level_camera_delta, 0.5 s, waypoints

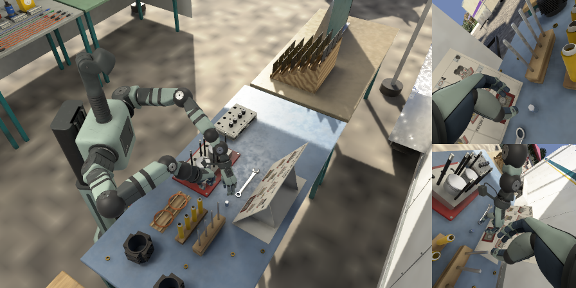R -54 1147 822, 10 99 -9, 73 -1 68, 22, tips 13 22 104, 20 57 105, 5 57 105, -8 34 55. L 33 1299 906, -2 100 -4, -47 3 88, 31, tips 12 -18 104, 20 -61 105, 6 -61 105, -8 -34 55. Base. Camera 1428, -1 74 68, 100 1 0

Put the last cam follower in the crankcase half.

R500500500500500500499t500499500i500499500m500500500r500500500 L500568498499500501501t500500500i500500500m500500500r500500500 B500500500
